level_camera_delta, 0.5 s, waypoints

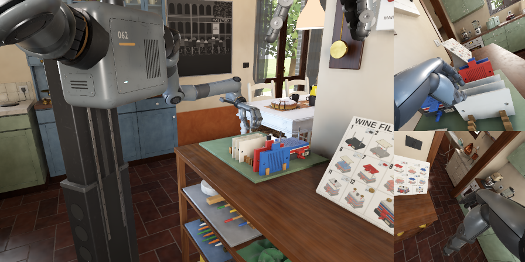R 172 -22 401, 0 100 0, 90 0 -43, 96, tips 17 -13 122, 29 106 123, 6 107 125, -18 107 121. L 245 348 1157, 5 89 -45, -62 38 68, 13, tips 17 -32 124, 25 -62 125, 6 -61 125, -14 -62 121. Base. Camera 499, -1 30 95, 100 3 0

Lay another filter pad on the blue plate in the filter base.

R500500501 L491516491517523478499t500499500i500501500m500499499r500501500 B500500499
